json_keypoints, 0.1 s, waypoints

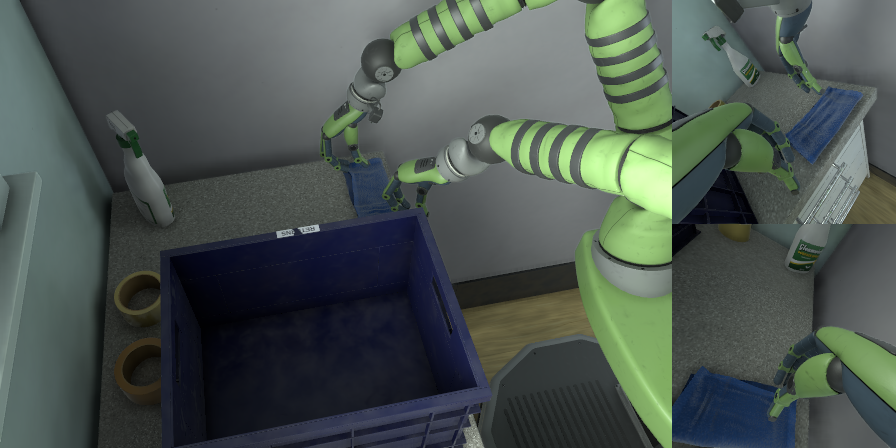R 583 -467 982, -23 8 -97, 94 -23 -25, 27, tips 15 20 147, 23 62 144, 6 62 143. L 497 -303 1000, 0 -1 -100, -89 45 -1, 21, tips 15 -23 147, 23 -59 144, 6 -59 143. Camera 765 387 1885, -10 -61 -79, -98 19 -3
{"right": {"points": [610.6, -476.8, 1098.5, 560.3, -461.1, 988.1, 604.8, -472.1, 976.4], "thumb": [14.7, 19.8, 146.5], "index": [23.2, 61.9, 144.1], "middle": [6.3, 62.4, 143.2]}, "left": {"points": [496.3, -302.8, 1120.5, 478.4, -294.2, 1000.4, 515.3, -312.6, 1000.6], "thumb": [15.0, -22.8, 146.5], "index": [23.1, -59.2, 143.6], "middle": [6.4, -59.1, 143.2]}}

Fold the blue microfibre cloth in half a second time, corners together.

{"right": {"points": [591.5, -450.8, 1100.4, 555.9, -426.3, 986.0, 596.9, -447.3, 978.3], "thumb": [14.7, 19.3, 146.2], "index": [23.3, 61.8, 144.2], "middle": [6.2, 62.4, 143.2]}, "left": {"points": [449.7, -233.5, 1127.2, 431.5, -224.4, 1007.2, 467.7, -242.5, 1007.2], "thumb": [15.0, -22.5, 146.5], "index": [22.7, -59.4, 143.5], "middle": [6.4, -59.0, 143.3]}}
